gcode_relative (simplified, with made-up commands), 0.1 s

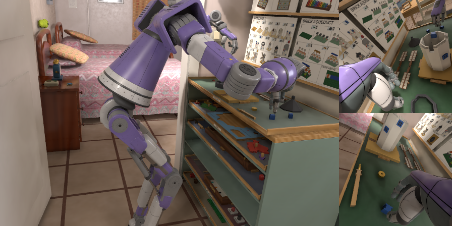R 483 -264 863, 0 0 -100, 47 88 0, 31, tips 15 24 124, 23 70 126, 6 69 125, -10 40 66. L 532 278 1025, 0 0 -100, -70 72 0, 26, tips 15 -27 124, 23 -67 125, 6 -67 125, -10 -40 66. Base. Camera -307 -1200 1235, 30 89 -35, 95 -30 5

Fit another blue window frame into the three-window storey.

T1 G91 G1 X-0.5 Y0.0 Z-4.5 A0.0 B0.0 C0.0 S25.8
T1 M100 (thumb) 0.0 1.5 0.0
T1 M100 (index) 0.0 -1.1 0.0
T2 G91 G1 X-0.1 Y-0.4 Z0.1 A0.0 B0.0 C0.0 S25.9
